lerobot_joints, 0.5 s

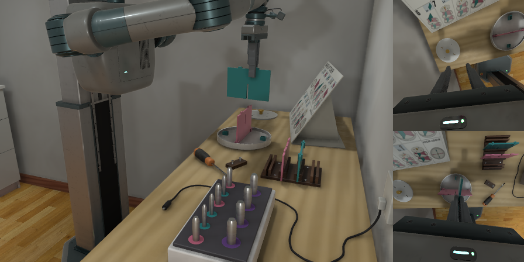R joints 99 -8 -82 85 -82 97 -83, 497 188 267, 0 0 -100, -5 -100 0, 4. L joints 139 -4 117 123 51 52 87, 381 520 270, 0 0 -100, 0 -100 0, 48. Torso joints 673. Base. Camera 877 -943 456, -45 83 -32, 88 47 -1
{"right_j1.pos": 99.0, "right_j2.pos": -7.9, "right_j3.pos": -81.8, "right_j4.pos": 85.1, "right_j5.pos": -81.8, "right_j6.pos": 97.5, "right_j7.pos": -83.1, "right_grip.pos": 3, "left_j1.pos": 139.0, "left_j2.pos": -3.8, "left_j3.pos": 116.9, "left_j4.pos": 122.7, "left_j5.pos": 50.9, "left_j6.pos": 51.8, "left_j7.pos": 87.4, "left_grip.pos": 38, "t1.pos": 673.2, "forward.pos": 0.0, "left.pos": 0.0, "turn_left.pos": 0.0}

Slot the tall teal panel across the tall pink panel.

{"right_j1.pos": 96.1, "right_j2.pos": -9.9, "right_j3.pos": -84.1, "right_j4.pos": 85.4, "right_j5.pos": -84.5, "right_j6.pos": 95.2, "right_j7.pos": -87.3, "right_grip.pos": 0, "left_j1.pos": 139.0, "left_j2.pos": -3.8, "left_j3.pos": 116.9, "left_j4.pos": 122.7, "left_j5.pos": 50.9, "left_j6.pos": 51.8, "left_j7.pos": 87.3, "left_grip.pos": 38, "t1.pos": 673.2, "forward.pos": 0.0, "left.pos": 0.1, "turn_left.pos": 0.0}
